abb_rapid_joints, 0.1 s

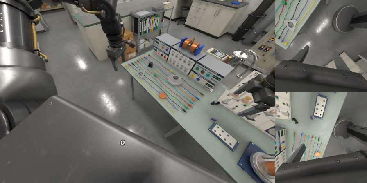R joints 129 39 -128 115 -68 22 -110, 483 -308 1180, 0 0 -100, -100 0 0, 110. L joints 127 41 -123 115 -72 22 -110, 481 312 1182, 0 0 -100, -100 -1 0, 80. Torso joints 863. Base. Camera 118 31 1547, 51 23 -83, 41 -91 0
T_ROB_R: MoveAbsJ [129.5,39.0,-127.7,114.8,-67.9,22.4,-110.0], vmax, fine, tool0;
T_ROB_R: g_MoveTo 110.0;
T_ROB_L: MoveAbsJ [127.4,40.8,-123.4,114.7,-71.9,21.8,-110.3], vmax, fine, tool0;
T_ROB_L: g_MoveTo 79.6;
Set_torso [862.6];
Set_base [0.0,0.0,0.0];

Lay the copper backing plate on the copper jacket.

T_ROB_R: MoveAbsJ [129.9,39.7,-127.7,115.5,-68.0,22.2,-110.0], vmax, fine, tool0;
T_ROB_L: MoveAbsJ [127.6,40.7,-123.1,115.4,-71.9,21.8,-109.5], vmax, fine, tool0;
Set_base [6.4,0.0,1.0];
